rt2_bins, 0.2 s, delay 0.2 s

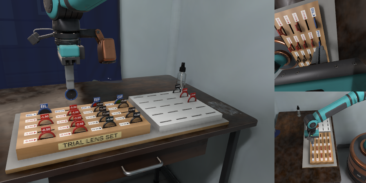R 698 252 125, 0 0 -100, 100 1 0, 2. Camera 68 317 338, 85 -39 -35, -40 -92 4

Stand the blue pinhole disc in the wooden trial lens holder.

0 128 128 117 128 128 128 255
